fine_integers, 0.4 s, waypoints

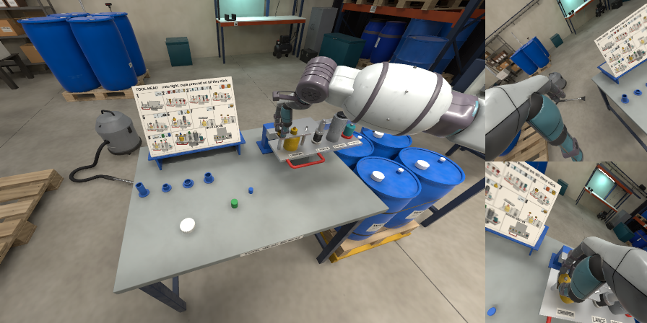R 745 -308 255, 0 2 -100, 99 -16 -1, 19, tips 21 37 153, 35 76 154, 8 76 154. L 635 544 434, 1 0 -100, -100 -1 -1, 119, tips 21 14 152, 30 -130 154, 6 -130 154. Base. Head -14 44. Camera 218 -20 647, 70 -18 -69, -24 -97 0
74453,-30750,25533,-23791,-20243,-160,1881,2101,3698,15279,3458,7591,15412,830,7646,15416,63510,54370,43422,-22263,22122,-89,11900,2142,1352,15194,2993,-12959,15360,579,-13010,15448,0,0,0,-2458,7664

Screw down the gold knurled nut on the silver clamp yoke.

74472,-30694,25488,-25659,-18044,-4,412,2352,6435,14371,3181,6221,14918,783,6269,14833,63534,54379,43354,-22217,22212,-1,11900,2136,1350,15194,2993,-12959,15360,575,-13010,15448,40,38,-1,-2462,7665
